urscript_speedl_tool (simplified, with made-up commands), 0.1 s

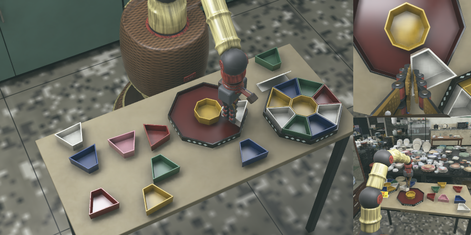R 173 1563 1228, 4 100 5, 65 -6 76, 3. Camera 2439, -1 79 62, 100 1 0

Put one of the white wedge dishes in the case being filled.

speedl(in_tool([0.006, 0.001, 0.022, 0.00, 0.00, 0.00]), a=5)
rq_move(255)
